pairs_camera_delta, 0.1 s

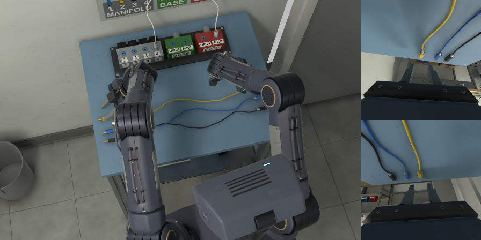R 266 -134 1684, 63 16 76, -23 -89 39, 34. L -252 -27 1635, -62 51 60, 34 86 -38, 36. Base. Camera 1543, 0 -40 -92

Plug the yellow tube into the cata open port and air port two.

R: position x=-1 y=+8 z=+19 rotation rx=-0.6 ry=+0.2 rz=+0.4 | L: position x=+1 y=+8 z=+18 rotation rx=+0.4 ry=+1.4 rz=+3.2 | base forward=+0 left=+0 turn_left=+0.0
